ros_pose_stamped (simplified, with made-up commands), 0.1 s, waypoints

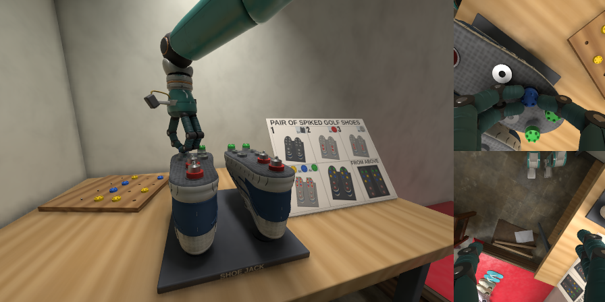R 412 -152 347, 0 0 -100, 1 100 0, 126, tips 0 -75 146, 12 74 147, -12 74 147. L 359 421 181, 0 -1 -100, -6 100 -1, 15, tips 0 18 129, 12 -14 131, -12 -13 131. Base. Head 46 11. Camera 171 67 256, 68 70 -19, 72 -70 0
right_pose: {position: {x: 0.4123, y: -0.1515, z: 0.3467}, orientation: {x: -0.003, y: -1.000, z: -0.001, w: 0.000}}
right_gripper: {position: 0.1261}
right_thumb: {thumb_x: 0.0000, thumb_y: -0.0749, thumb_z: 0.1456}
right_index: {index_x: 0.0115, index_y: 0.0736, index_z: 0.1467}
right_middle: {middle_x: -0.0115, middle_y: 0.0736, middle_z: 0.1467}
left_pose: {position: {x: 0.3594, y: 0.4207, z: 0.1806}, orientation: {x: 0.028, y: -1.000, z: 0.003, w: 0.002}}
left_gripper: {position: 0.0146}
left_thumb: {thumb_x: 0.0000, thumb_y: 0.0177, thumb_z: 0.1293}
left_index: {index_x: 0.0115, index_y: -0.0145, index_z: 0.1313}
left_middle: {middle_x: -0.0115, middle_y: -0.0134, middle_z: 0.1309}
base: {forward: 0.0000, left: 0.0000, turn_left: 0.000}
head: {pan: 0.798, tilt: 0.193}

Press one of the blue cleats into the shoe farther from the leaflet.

right_pose: {position: {x: 0.4120, y: -0.1511, z: 0.3465}, orientation: {x: -0.004, y: -1.000, z: -0.002, w: -0.001}}
left_pose: {position: {x: 0.3592, y: 0.4207, z: 0.1791}, orientation: {x: 0.028, y: -1.000, z: 0.003, w: 0.002}}
left_gripper: {position: 0.0004}
left_thumb: {thumb_x: 0.0000, thumb_y: 0.0141, thumb_z: 0.1280}
left_index: {index_x: 0.0115, index_y: -0.0107, index_z: 0.1297}
left_middle: {middle_x: -0.0115, middle_y: -0.0107, middle_z: 0.1295}
base: {forward: 0.0002, left: 0.0005, turn_left: 0.000}
head: {pan: 0.787, tilt: 0.195}
